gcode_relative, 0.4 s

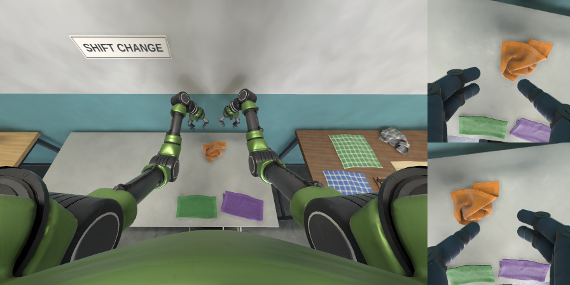R 659 -99 1083, 0 0 -100, -1 -100 0, 47, tips 0 -33 145, 12 31 147, -12 31 147. L 644 96 1082, 0 0 -100, 8 -100 0, 47, tips 0 33 146, 12 -31 146, -12 -32 147. Base. Head 0 60. Camera 102 0 1822, 50 0 -87, 0 -100 0

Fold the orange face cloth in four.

T1 G91 G1 X-0.4 Y0.1 Z-17.5 A0.0 B0.0 C0.0 S46.7
T2 G91 G1 X0.6 Y0.0 Z-17.4 A0.0 B0.0 C0.0 S47.2
